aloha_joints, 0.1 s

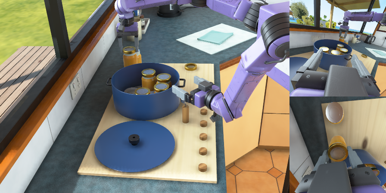R joints 119 67 52 62 -43 -103 133, 522 -589 166, 0 0 -100, -94 34 0, 62. L joints 123 -1 30 117 -76 76 -28, 431 -127 187, 31 -95 0, -95 -31 0, 94. Torso joints 831. Base. Camera 876 904 817, -23 -83 -51, -95 30 -6
[2.143, -0.010, 0.530, 2.040, -1.324, 1.326, -0.492, 1.00, 2.070, 1.172, 0.909, 1.077, -0.751, -1.796, 2.315, 0.66, 0.831, 0.000, 0.000, 0.000]

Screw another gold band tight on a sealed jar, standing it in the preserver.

[2.136, -0.012, 0.528, 2.037, -1.326, 1.329, -0.496, 1.00, 2.126, 1.207, 1.043, 1.185, -0.725, -2.011, 1.902, 0.54, 0.833, 0.000, 0.000, 0.000]
